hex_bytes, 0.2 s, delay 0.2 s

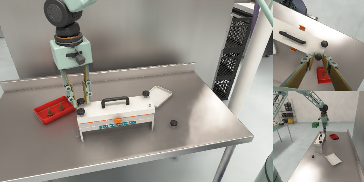R -220 492 649, 0 100 0, -87 0 -48, 38. Base. Camera 1505, 1 57 82, 100 -1 0

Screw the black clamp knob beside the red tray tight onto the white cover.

7FE7FF7FC8007FF7DDFFF800800800
